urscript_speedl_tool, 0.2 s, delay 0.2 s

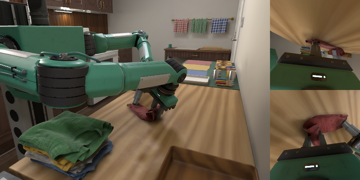R 81 332 692, -24 91 33, -52 -41 75, 25. L 0 333 815, -33 64 -70, 91 0 -42, 0. Base. Camera 352, 0 32 95, 100 1 0

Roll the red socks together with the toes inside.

speedl(in_tool([0.000, 0.000, 0.000, 0.00, -0.01, -0.01]), a=5) # right
rq_move(203) # right
speedl(in_tool([0.000, 0.000, 0.000, 0.00, 0.00, 0.00]), a=5) # left
rq_move(254) # left
set_base([0.000, 0.000, 0.00])
